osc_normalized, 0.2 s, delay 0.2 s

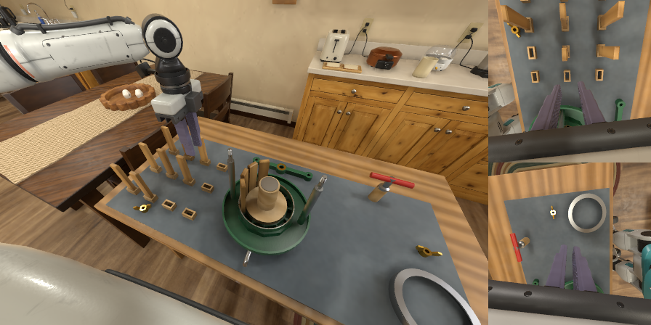R 380 -330 313, 0 0 -100, -93 36 0, 12. L 462 273 201, 0 -1 -100, 100 1 0, 32. Base. Head 17 46. Camera 147 24 520, 67 21 -72, 29 -96 0

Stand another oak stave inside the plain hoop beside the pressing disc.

[0.000, 0.000, 0.000, 0.000, 0.000, 0.000, 0.82, -0.009, 0.128, -0.026, -0.009, -0.001, -0.059, 0.50, 0.000, 0.000, 0.000, 0.000, 0.000]
